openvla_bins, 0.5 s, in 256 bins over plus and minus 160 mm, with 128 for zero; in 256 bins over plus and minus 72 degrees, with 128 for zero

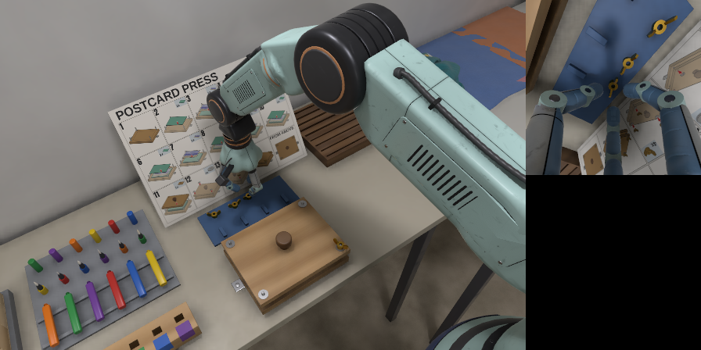R -40 25 951, 8 66 74, -60 -56 57, 30, tips 0 -23 147, 20 11 146, -20 11 146. Base. Camera 1559, -8 -66 -75

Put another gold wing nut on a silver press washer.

129 133 133 127 124 123 54 128 128 128 128 128 128 128 128 128 128 128 128
